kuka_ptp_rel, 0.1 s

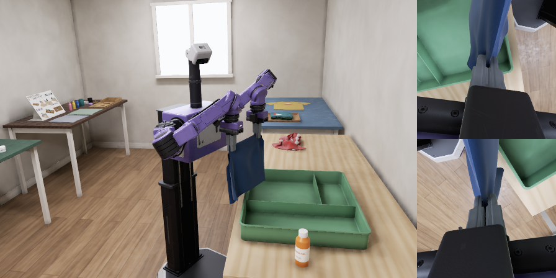R joints 97 49 112 122 -13 -143 44, 371 -152 348, -1 0 -100, 100 0 -1, 6. L joints 138 34 71 116 -20 -100 14, 371 71 348, 0 0 -100, -100 0 0, 4. Torso joints 776. Base. Camera 1169 -1316 831, -59 75 -30, 79 61 -4

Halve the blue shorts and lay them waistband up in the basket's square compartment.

R: PTP_REL {A1 -0.03, A2 -0.10, A3 -0.02, A4 -0.10, A5 -0.04, A6 0.08, A7 0.01}
R: GRIP(0.0)
L: GRIP(0.0)
SET_base({forward 0.0, left 0.0, turn_left 3.20})
